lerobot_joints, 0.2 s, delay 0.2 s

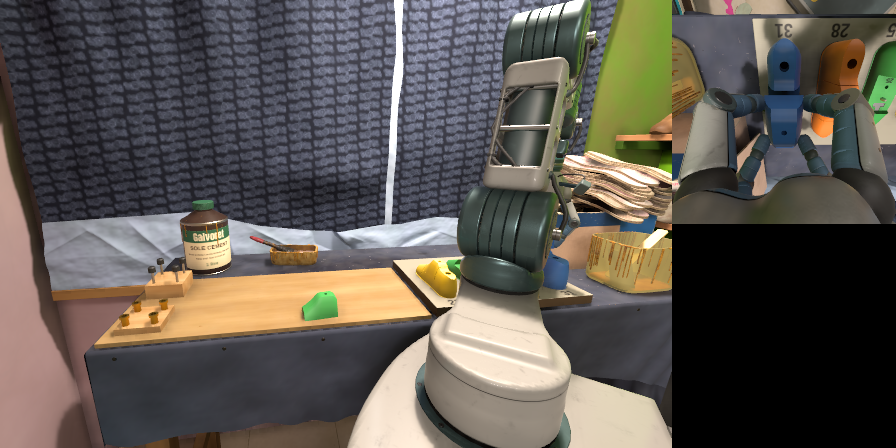R joints 86 13 8 107 -2 64 -93, 23 -509 110, 1 -1 -100, 100 -7 1, 65, tips 0 -43 157, 43 0 157, 0 41 157, -41 0 157. Torso joints 446. Base. Camera 55 339 324, 51 -82 -25, -85 -53 1
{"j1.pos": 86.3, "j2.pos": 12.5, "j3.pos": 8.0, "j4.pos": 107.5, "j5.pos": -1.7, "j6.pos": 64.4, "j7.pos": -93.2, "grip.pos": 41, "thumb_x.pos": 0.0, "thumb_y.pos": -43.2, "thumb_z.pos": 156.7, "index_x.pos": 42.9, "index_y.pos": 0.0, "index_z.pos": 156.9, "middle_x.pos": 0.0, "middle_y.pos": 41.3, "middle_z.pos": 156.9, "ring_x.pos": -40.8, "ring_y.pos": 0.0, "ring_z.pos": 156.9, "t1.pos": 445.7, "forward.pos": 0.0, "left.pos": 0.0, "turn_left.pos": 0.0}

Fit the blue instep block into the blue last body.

{"j1.pos": 86.3, "j2.pos": 13.0, "j3.pos": 7.7, "j4.pos": 108.7, "j5.pos": -2.3, "j6.pos": 63.0, "j7.pos": -92.6, "grip.pos": 32, "thumb_x.pos": 0.0, "thumb_y.pos": -30.2, "thumb_z.pos": 152.8, "index_x.pos": 21.9, "index_y.pos": 3.0, "index_z.pos": 149.9, "middle_x.pos": -1.0, "middle_y.pos": 20.3, "middle_z.pos": 149.9, "ring_x.pos": -20.8, "ring_y.pos": 3.0, "ring_z.pos": 149.9, "t1.pos": 445.8, "forward.pos": 0.2, "left.pos": 0.0, "turn_left.pos": 0.0}
